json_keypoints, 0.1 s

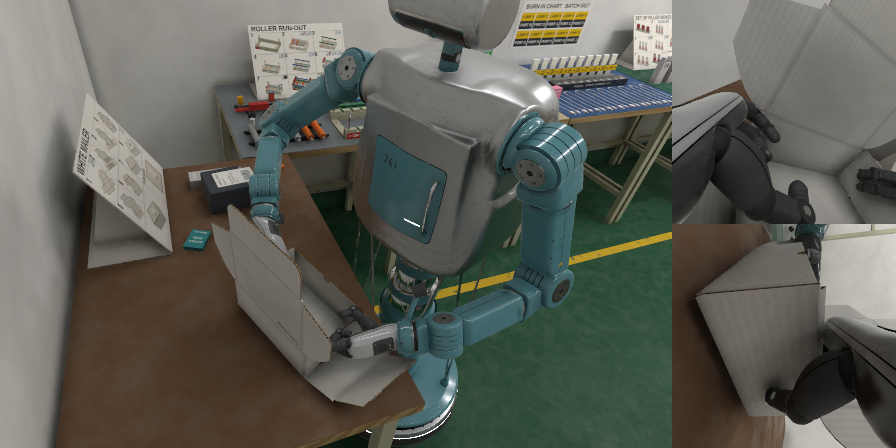R 452 -105 56, 68 20 -71, -4 97 24, 8, tips 16 36 122, 23 58 124, 5 60 123. L 413 97 81, 18 -95 -24, -98 -19 -1, 34, tips 17 -13 109, 15 -80 110, 6 -44 74. Base. Camera 789 501 766, -53 -58 -62, -77 64 7
{"right": {"points": [370.4, -128.9, 141.0, 452.5, -118.4, 53.0, 451.4, -91.7, 59.5], "thumb": [15.6, 36.5, 122.1], "index": [23.5, 57.6, 123.7], "middle": [5.4, 60.4, 123.3]}, "left": {"points": [390.9, 211.5, 110.4, 386.3, 92.2, 81.0, 439.5, 102.3, 81.4], "thumb": [17.1, -12.9, 108.6], "index": [15.2, -80.5, 110.4], "middle": [6.1, -43.5, 73.9]}, "base": [0.0, 0.0, 0.000]}

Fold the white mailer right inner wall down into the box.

{"right": {"points": [370.0, -128.3, 133.8, 451.8, -113.7, 46.7, 451.0, -94.3, 51.5], "thumb": [21.5, 64.4, 108.7], "index": [20.1, 40.9, 115.1], "middle": [5.0, 48.6, 117.1]}, "left": {"points": [391.9, 211.1, 105.0, 386.9, 91.6, 76.2, 440.0, 101.7, 76.1], "thumb": [14.9, -13.5, 108.3], "index": [13.1, -80.6, 110.1], "middle": [6.0, -43.5, 73.8]}, "base": [-0.2, 0.0, 0.000]}
